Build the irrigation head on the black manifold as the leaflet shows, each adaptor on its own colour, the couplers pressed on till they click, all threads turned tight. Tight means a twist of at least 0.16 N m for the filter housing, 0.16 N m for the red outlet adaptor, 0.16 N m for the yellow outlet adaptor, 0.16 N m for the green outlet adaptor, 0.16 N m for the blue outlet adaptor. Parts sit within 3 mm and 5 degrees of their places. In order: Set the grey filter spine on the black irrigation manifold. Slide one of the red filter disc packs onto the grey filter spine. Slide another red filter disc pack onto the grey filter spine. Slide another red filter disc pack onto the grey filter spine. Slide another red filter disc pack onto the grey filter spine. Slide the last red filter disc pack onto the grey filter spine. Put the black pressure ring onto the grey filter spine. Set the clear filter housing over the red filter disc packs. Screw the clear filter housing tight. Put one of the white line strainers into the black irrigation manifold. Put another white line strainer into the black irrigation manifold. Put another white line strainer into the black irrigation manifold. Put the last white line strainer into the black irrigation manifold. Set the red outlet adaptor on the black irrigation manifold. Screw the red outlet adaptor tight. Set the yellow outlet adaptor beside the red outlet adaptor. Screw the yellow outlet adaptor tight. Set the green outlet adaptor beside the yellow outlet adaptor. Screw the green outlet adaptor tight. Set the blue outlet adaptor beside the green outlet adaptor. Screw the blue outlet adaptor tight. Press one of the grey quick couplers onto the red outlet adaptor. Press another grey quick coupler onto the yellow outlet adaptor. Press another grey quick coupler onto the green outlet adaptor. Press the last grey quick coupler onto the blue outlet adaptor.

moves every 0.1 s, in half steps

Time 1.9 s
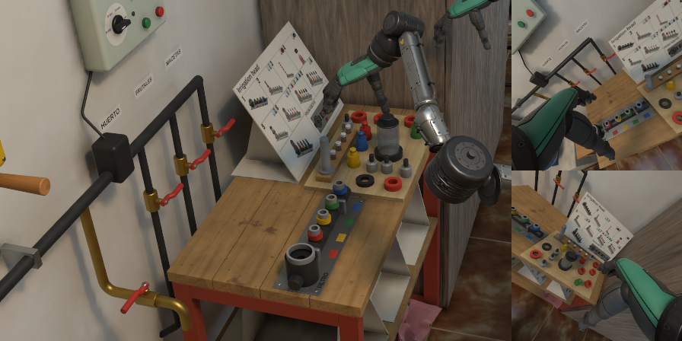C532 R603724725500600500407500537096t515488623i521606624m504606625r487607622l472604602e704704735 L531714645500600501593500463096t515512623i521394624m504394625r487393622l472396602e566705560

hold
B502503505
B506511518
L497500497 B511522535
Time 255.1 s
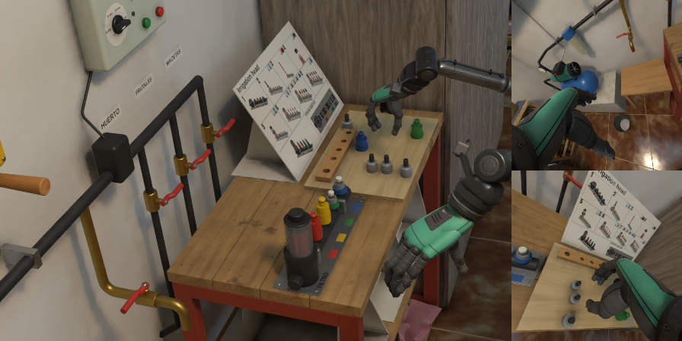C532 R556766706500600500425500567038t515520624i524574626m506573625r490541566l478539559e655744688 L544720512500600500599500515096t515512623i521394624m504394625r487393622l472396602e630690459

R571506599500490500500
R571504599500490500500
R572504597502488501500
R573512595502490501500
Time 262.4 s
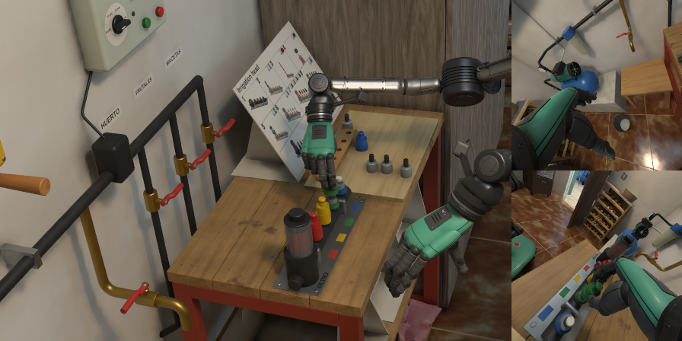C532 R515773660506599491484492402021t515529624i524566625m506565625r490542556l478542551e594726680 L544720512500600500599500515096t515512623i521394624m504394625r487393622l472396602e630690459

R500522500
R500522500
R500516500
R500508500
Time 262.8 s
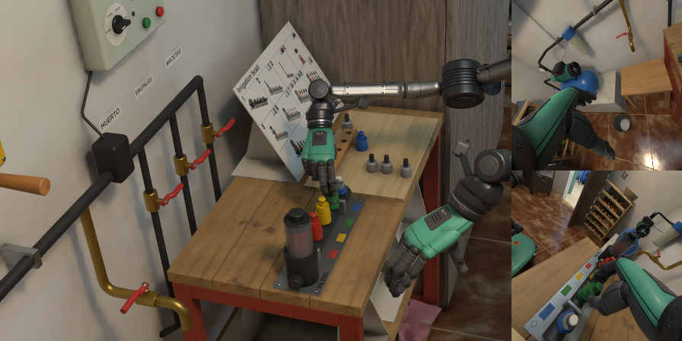C532 R515777660506599491484492402021t515529624i524566625m506565625r490542556l478542551e594726679 L544720512500600500599500515096t515512623i521394624m504394625r487393622l472396602e630690459

hold
R500500500
hold
Rt502513497i498491498m500494498r500501500
R500498500t501504499i499497499m500498499
Rt500499500i500501500m500501500r500499500
Rt500499500i500501500r500499500
R502498501502500501500t500499500i500502500m500502500
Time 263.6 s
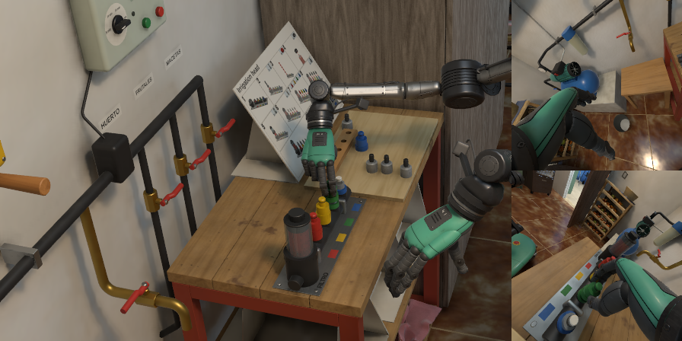C532 R515777660506599491484492402025t515527624i524568626m506567625r490541556l478542551e594726679 L544720512500600500599500515096t515512623i521394624m504394625r487393622l472396602e630690459

R503496499511500506500t500498500i500502500m500502500
R503496497519500511500t500497500i500503500m500503500
R503498497514500509500t500498500
R503500499505500504500m500501500r500500501l500499501
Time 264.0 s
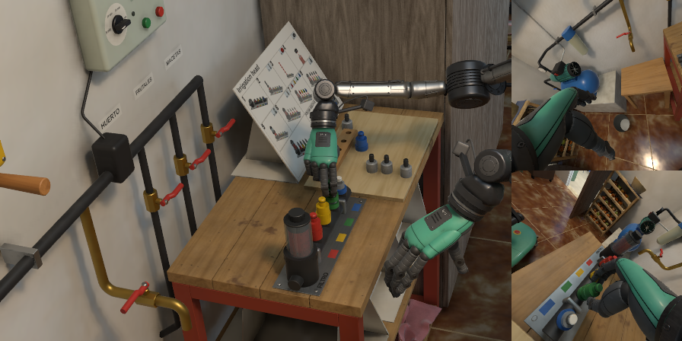C532 R516777660501600500484500401030t515525624i524571626m507570625r490541556l478542551e597728681 L544720512500600500599500515096t515512623i521394624m504394625r487393622l472396602e630690459

R500500500t500499500r500498503
Rr500499506l500499504
Rt500502500i499495499m500498500r500499509l501498508
R500498500500504500500t501504500i499493499m500495500
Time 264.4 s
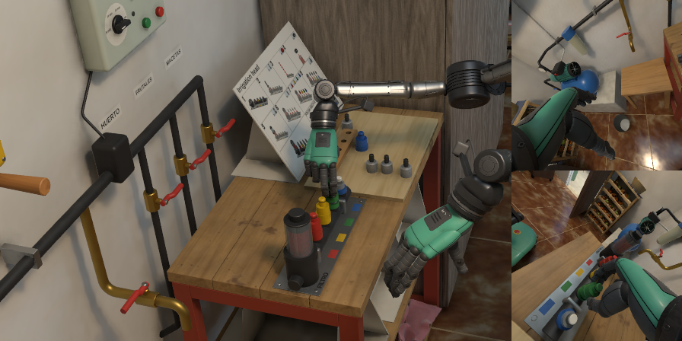C532 R515777660500600500484500401028t515525624i524569625m506569625r490540564l479539557e597728681 L544720512500600500599500515096t515512623i521394624m504394625r487393622l472396602e630690459

R500498500499508502500
R499500502499512502500t500504500i500501500m500495500
R499500502500522500500i500499499m500499499
R499500502498558499500t501511497i499494498m500495498r500501498l500501498
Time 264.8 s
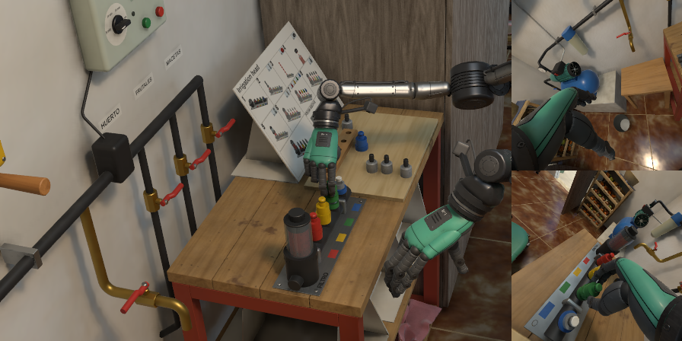C532 R515777660500600500470500405025t514527624i524568625m507567625r490540566l479539559e600730682 L544720512500600500599500515096t515512623i521394624m504394625r487393622l472396602e630690459

R501500503498594499500t502517495i499490498m499492497r500500497l501500497
R504498501498612499500t502514496i499492499m499493498l501500497
R502498501496616501500t502514496i498490498m499493497r500500497l501501498
R503498499496618501500t503516495i498489497m500492497r500500497l500500498
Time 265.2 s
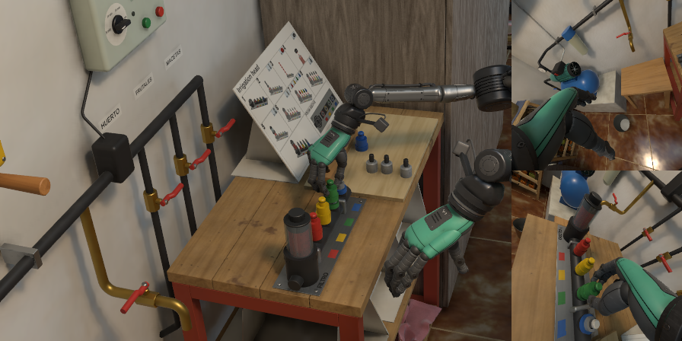C532 R515777661501600500411501454021t514529624i524567625m506565625r490540562l479540556e615737688 L544720512500600500599500515096t515512623i521394624m504394625r487393622l472396602e630690459

R501498498497618501500t503517495r500500497l500500498e532540475
R501498498498618499500m500492497r500500497l500500498
R500498500498618499500l500501498
R500498500498618499500t504518494r500501497l500501498
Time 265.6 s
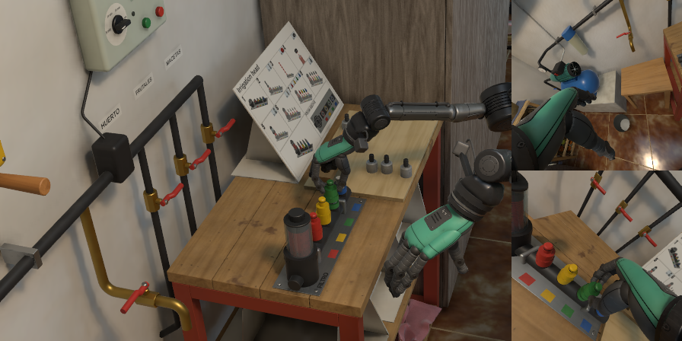C532 R516777660500600500403500525021t514529624i524566625m506564624r490540560l479540554e618745680 L544720512500600500599500515096t515512623i521394624m504394625r487393622l472396602e630690459

R500498500498618499500
R499498502499618497500
R497498501499620496500m500495498r500501498l500501499
R497498501499620496500
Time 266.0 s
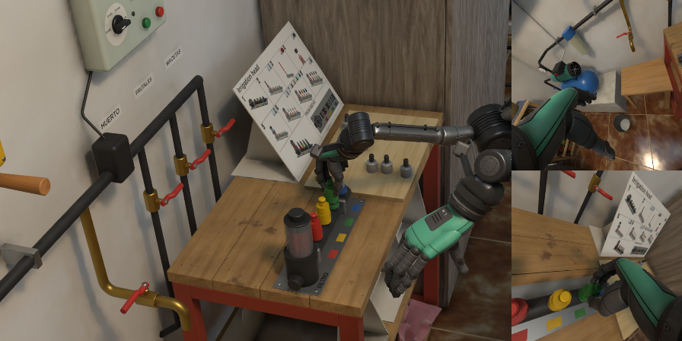C532 R516777660499600499464501593021t514527624i524564625m506562624r490541557l478541552e607749661 L544720512500600500599500515096t515512623i521394624m504394625r487393622l472396602e630690459

R499498502499612497500e421462422
R500498500501572498500i498493498r499502499l500501499
hold
hold
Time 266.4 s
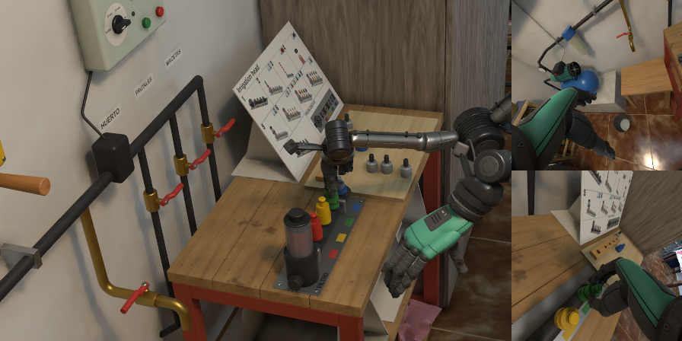C532 R516777660499600500505500600021t513527624i523564625m506563624r490543556l478542551e597744651 L544721512500600500599500515096t515512623i521394624m504394625r487393622l472396602e630690459

hold
R500498500499498497500t504516496i499495499m500497499
R499498497499494497500t501505499i500498500m500499500
R499498497499488497500t500499500i500500499m500501500
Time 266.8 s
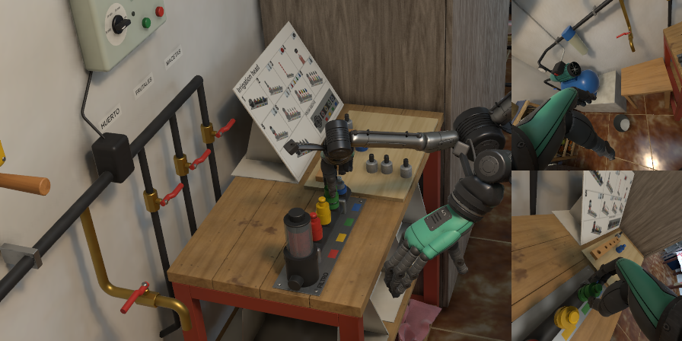C532 R516777660499600500503500600022t513527624i523565625m506564625r490543556l478542551e597744651 L544720512500600500599500515096t515512623i521394624m504394625r487393622l472396602e630690459

R498498499499476497500t500498500i500501500
R500498500499440497500t500498500i500502500m500501500
R500498500498404499500t500498500i500502500m500502500
R502500501498386499500i500502500m500503500
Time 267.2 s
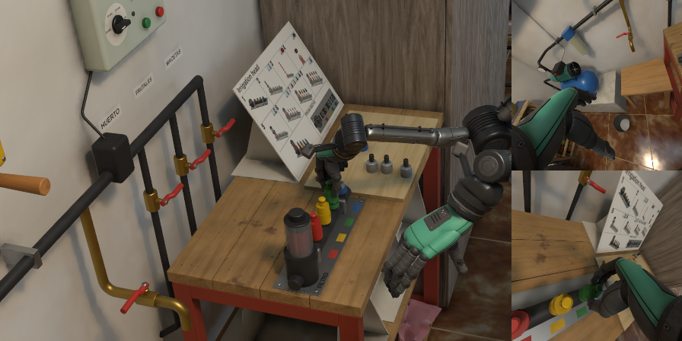C532 R515777660501600498456502590028t513524624i523567625m506566625r490543556l478542551e604747658 L543721512500600500599500515096t515512623i521394624m504394625r487393622l472396602e630690459

R500500500499382497500e563506592
R500498500501382498500m500502500r500499501l500499501
R500498500500382500500t501500500i500501500m500502500r500499502l501497503
R500498500500382500500i500502500r500498506l501497506
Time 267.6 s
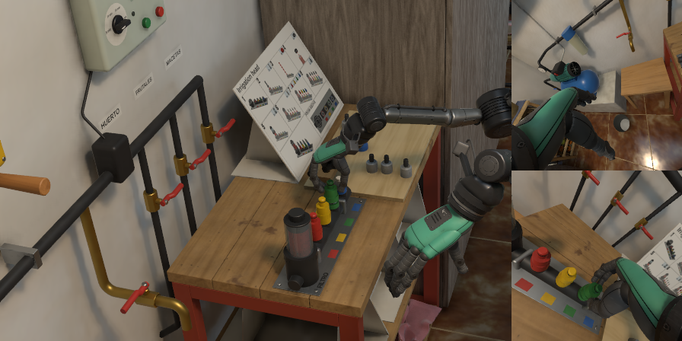C532 R515777660504600500404504527030t513523624i523569625m506569625r490542557l478540553e615747676 L544720512500600500599500515096t515512623i521394624m504394625r487393622l472396602e630691459

R499500502500382500500t502500500m500502500r500499504l501499504
R499500502499384502500r501497504l500500502
R499498504499384504500r500498503l500500502
R497498503499384504500r500499503
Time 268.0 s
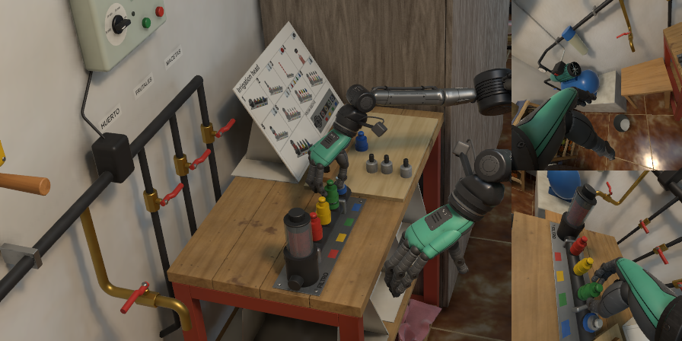C532 R515777660502600503416504446032t515523624i523570625m506570625r490539563l478539557e615738687 L544720512500600500599500515096t515512623i521394624m504394625r487393622l472396602e630691459

R497498503497384501500r500500502
R497500501497382501500r500500502l501500502
R500498500495390502500r500500502
R501496498496428501500r500501501
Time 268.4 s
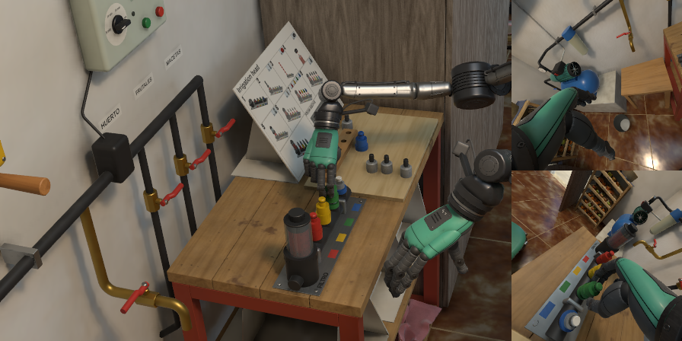C532 R515777660499600501478500402032t515524624i523570625m506570625r490539565l479539559e601730683 L544721512500600500599500515096t515512623i521394624m504394625r487393622l472396602e630691459

R501496498498470499500r500501501l500500501
hold
hold
R502500501500504500500t500502500i500498500m500499500
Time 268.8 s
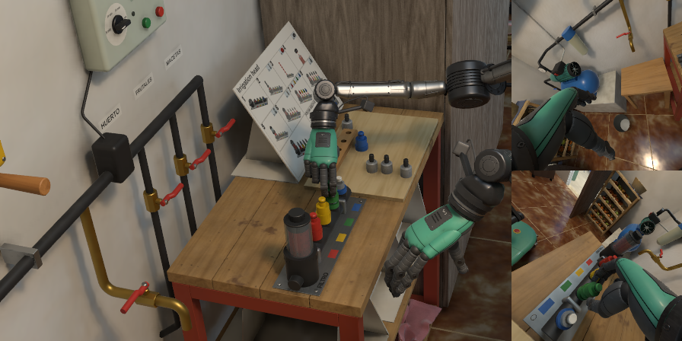C532 R515777660500600500484500401032t515524624i523570625m506570625r490540566l479539559e597728681 L544720512500600500599500515096t515512623i521394624m504394625r487393622l472396602e630691459

R500500500500508500500t500508500i500493500m500493500
R500500500498514499500t500501500i500499500m500500501
R500500500498524499500t501507498i500498499m500498499r500500499l500500499
R502500501498558499500t501514496i499495498m500496498r500500497l501500497
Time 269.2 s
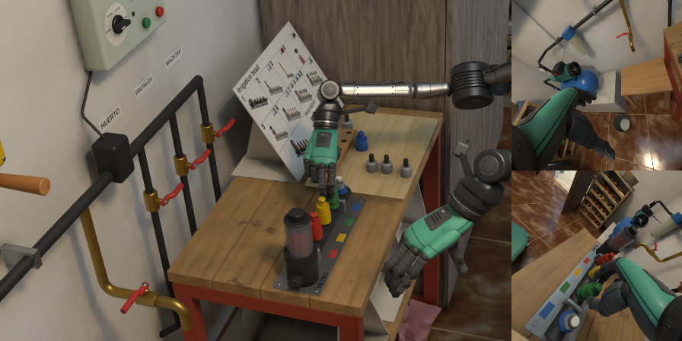C532 R515777660500600500475500403026t515527624i524568625m506568625r490540566l479539559e600730683 L544721512500600500599500515096t515512623i521394624m504394625r487393622l472396602e630691459

R502500501498594499500t502519494i499491498m500492497
R503498499498612499500r500500497e586538528
R503498499498616499500t503517495i499490498m500492498r500500497l501500498
R501498498496618501500t503517495i498489497l500500498
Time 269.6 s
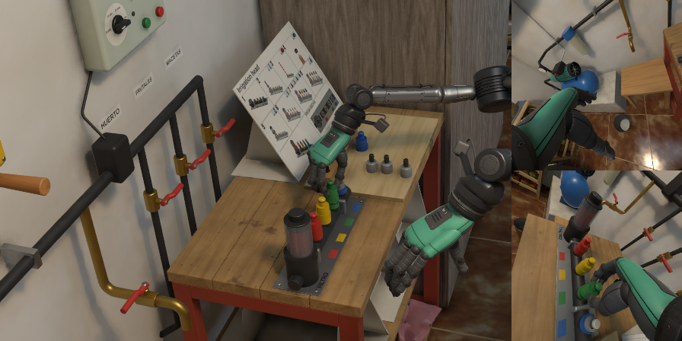C532 R516778660501600501411501454022t514530623i524567625m506566624r490540562l479539556e615737688 L544720512500600500599500515096t515512623i521394624m504394625r487393622l472396602e630690459

R499498496496618501500m500491497r500500497l500500498
R499500496498618499500t504518495m500492497r500500497l500500498e507546449
R499500497498618499500
R499500497498618499500r500501498l500501498
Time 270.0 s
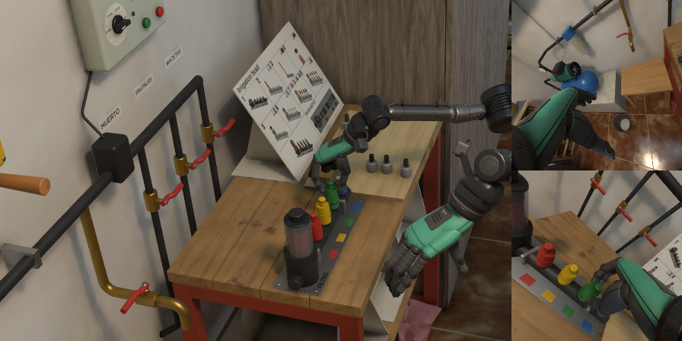C532 R516778660500600499406500535022t514529624i524566625m506565624r490540559l479539553e618746680 L544720512500600500599500515096t515512623i521394624m504394625r487393622l472396602e630690459

R499500497499618497500
R499500497499618497500
R499500497499620496500i499491498r499501498l500501499
R499500497499620496500
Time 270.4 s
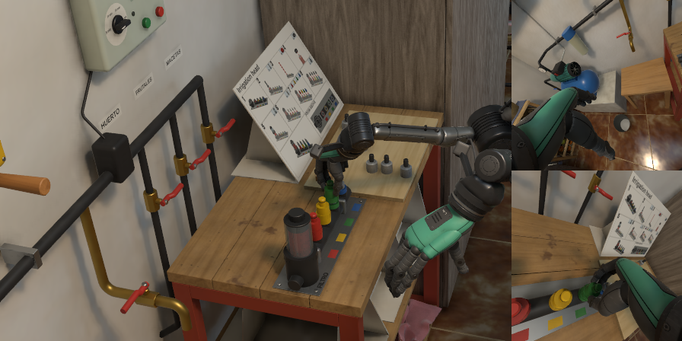C532 R516777660499600499464501593022t514528624i524566625m506565624r490541557l478541552e607749661 L544720512500600500599500515096t515512623i521394624m504394625r487393622l472396602e630690459

R499500497501612496500t505520494l500501499
R499500497501572496500m500494498r500502499l500501499
hold
hold
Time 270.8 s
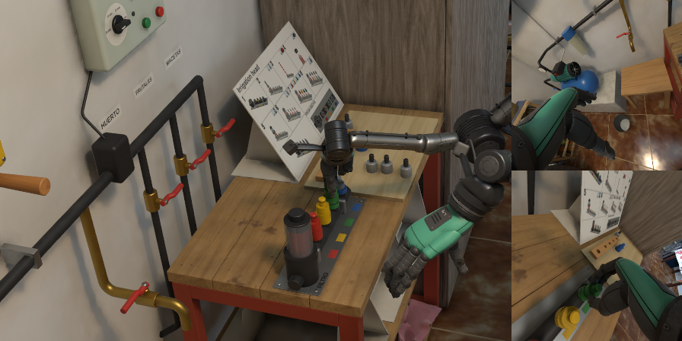C532 R516777659499600500506500600022t514529624i524565625m506565624r490543556l478542551e597744649 L544721512500600500599500515096t515512623i521394624m504394625r487393622l472396602e630690459

hold
R500500500501498498500t504515496i499494498m500495498
R500500500501494498500t501505499i499498500m500498500
R500500500498488499500t500499500i500501500m500501500e505502515
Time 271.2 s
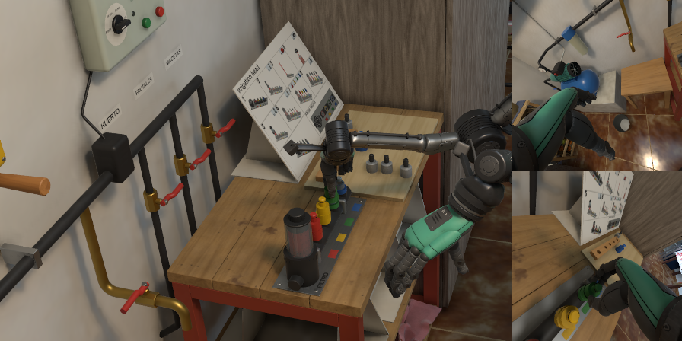C532 R516777660499600501503499600023t514528624i524566625m506565624r490543556l478542551e597744649 L544720512500600500599500515096t515512623i521394624m504394625r487393622l472396602e630690459

R500500500498476499500t500499500i500501500
R500500500499440497500t500499500i500502500m500502500
R499500502501404498500t500498500i500502500m500503500
R501500503501386498500i500502500
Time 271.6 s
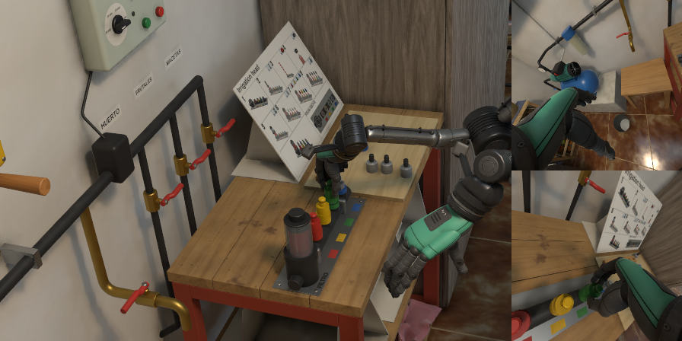C532 R515777660500600499456501590028t515525624i524568625m506568624r490543556l478542551e604748658 L543721512500600500599500515096t515512623i521394624m504394625r487393622l472396602e630690459

R502500501501382498500m500501500e567506593
R500498500500382500500m500499500
R500498500500380500500t500499500m500500501r500499502l500499501
R500500500500382500500i500501500r500498506l501498505
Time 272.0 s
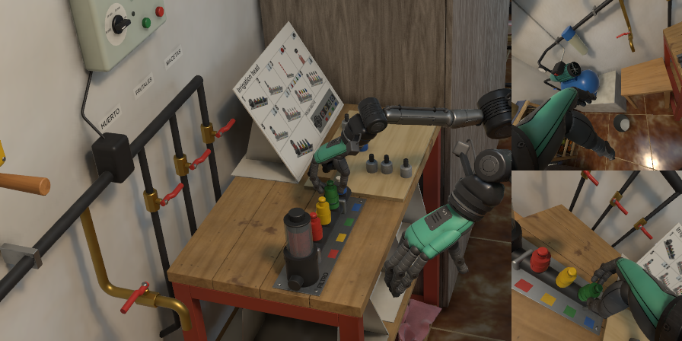C532 R515777660503600500404503527030t514524624i524569625m506569625r490542557l478541551e616747676 L544720512500600500599500515096t515512623i521394624m504394625r487393622l472396602e630690459

R499500502502382501500m500502501r500499505l500498504
R499498502501382503500r500499503l501498504
R499496504499382502500m500501500r500500502l501498503
R499498504499382502500r500500502l501499503
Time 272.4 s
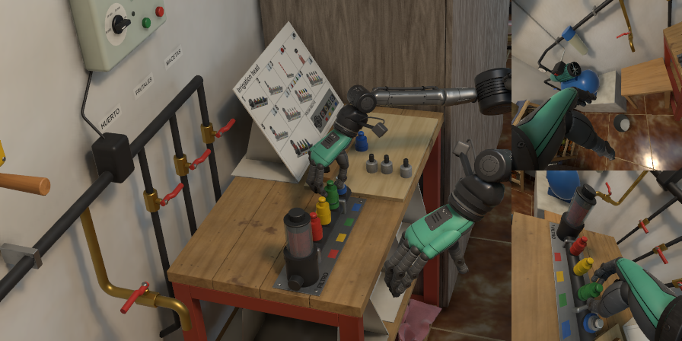C532 R515778660502600502415503447031t514524624i524570625m506570625r490541562l479538557e616738687 L544720512500600500599500515096t515512623i521394624m504394625r487393622l472396602e630690459

R497498503497382501500r500500502
R497500501497382501500r500500502
R498498499497390501500r500500502l500500501
R501496498497428501500r500500502l500500501
